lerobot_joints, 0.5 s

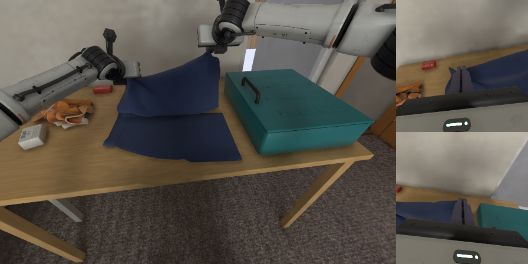R joints 112 30 -108 71 -122 50 -116, 784 -229 1013, 88 -8 -47, -9 -100 -1, 4. L joints 89 11 -83 49 46 -43 46, 832 77 924, 87 -14 -47, -15 -99 1, 3. Torso joints 202. Base. Head -14 41. Camera 152 -21 1179, 73 -19 -66, -25 -97 0
{"right_j1.pos": 112.4, "right_j2.pos": 30.0, "right_j3.pos": -108.3, "right_j4.pos": 71.3, "right_j5.pos": -122.0, "right_j6.pos": 49.8, "right_j7.pos": -116.1, "right_grip.pos": 3, "left_j1.pos": 89.1, "left_j2.pos": 11.0, "left_j3.pos": -83.3, "left_j4.pos": 49.1, "left_j5.pos": 45.8, "left_j6.pos": -42.5, "left_j7.pos": 46.2, "left_grip.pos": 3, "t1.pos": 202.1, "forward.pos": 0.0, "left.pos": 0.0, "turn_left.pos": 0.0, "pan.pos": -14.4, "tilt.pos": 41.2}

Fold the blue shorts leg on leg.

{"right_j1.pos": 113.5, "right_j2.pos": 28.3, "right_j3.pos": -107.2, "right_j4.pos": 66.7, "right_j5.pos": -120.0, "right_j6.pos": 49.0, "right_j7.pos": -119.6, "right_grip.pos": 1, "left_j1.pos": 92.7, "left_j2.pos": 8.4, "left_j3.pos": -84.5, "left_j4.pos": 44.7, "left_j5.pos": 49.1, "left_j6.pos": -42.0, "left_j7.pos": 44.2, "left_grip.pos": 0, "t1.pos": 202.7, "forward.pos": 0.0, "left.pos": 0.0, "turn_left.pos": 0.0, "pan.pos": -14.3, "tilt.pos": 41.2}
